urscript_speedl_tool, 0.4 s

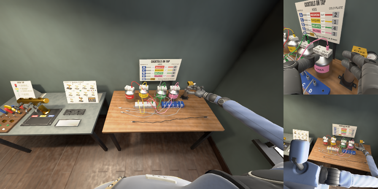R 525 700 810, -48 27 84, 87 2 49, 67, tips 0 -45 173, 15 44 174, -15 45 175. Base. Camera 971, 0 70 72, 100 1 0

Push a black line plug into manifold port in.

speedl(in_tool([-0.011, -0.046, -0.147, 0.23, -0.50, -0.07]), a=5)
rq_move(143)
set_thumb([0.000, 0.000, 0.000])
set_index([0.000, 0.000, 0.000])
set_middle([0.000, 0.000, 0.000])
set_base([0.000, 0.000, 0.000])
